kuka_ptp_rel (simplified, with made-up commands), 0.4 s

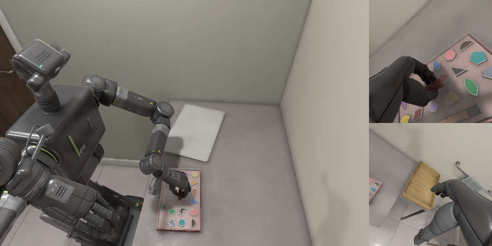R joints 126 74 -66 116 -81 110 -137, 313 -340 498, 0 0 -100, 100 0 0, 96, tips 15 -12 123, 21 106 124, 4 106 125, -13 107 122, -28 104 102. L joints 57 16 -84 104 21 -96 91, 425 -10 46, 0 0 -100, -99 -14 0, 11, tips 15 -34 124, 24 -60 126, 7 -60 125, -10 -43 56, -22 -42 51. Torso joints 346. Base. Camera 590 -538 1019, -17 70 -70, 98 19 -4

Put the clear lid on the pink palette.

L: PTP_REL {A1 -0.31, A2 0.00, A3 -0.12, A4 -0.41, A5 -0.34, A6 0.45, A7 -0.04}
L: GRIP(0.0)
L: SET_thumb({thumb_x -0.5, thumb_y 1.7, thumb_z 0.5})
L: SET_index({index_x -0.3, index_y -1.4, index_z 1.1})
L: SET_middle({middle_x -0.1, middle_y -1.2, middle_z 1.0})
